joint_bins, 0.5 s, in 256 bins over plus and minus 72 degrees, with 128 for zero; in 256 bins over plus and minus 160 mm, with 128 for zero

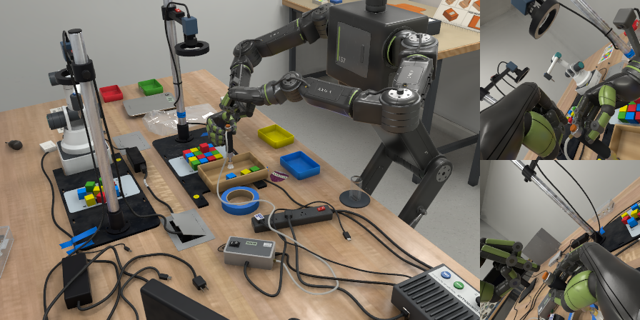R joints 61 38 -89 93 99 20 54, 555 12 179, 10 99 -2, 99 -10 6, 18, tips 15 28 124, 21 61 125, 4 60 125, -13 59 121, -28 57 109. L joints 83 42 -88 112 30 -35 47, 553 22 230, 49 -26 -83, -54 66 -52, 0, tips 21 -44 80, 18 -47 124, 6 -44 74, -10 -40 66, -22 -39 60. Torso joints 428. Base. Camera 1064 1195 846, -36 -78 -51, -89 44 -5

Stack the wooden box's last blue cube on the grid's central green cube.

125 126 126 122 116 131 140 8 128 128 128 128 128 128 128 128 128 128 128 128 128 128 128 123 127 127 127 117 129 134 0 128 128 128 128 128 128 128 128 128 128 128 128 128 128 128 127 128 128 128
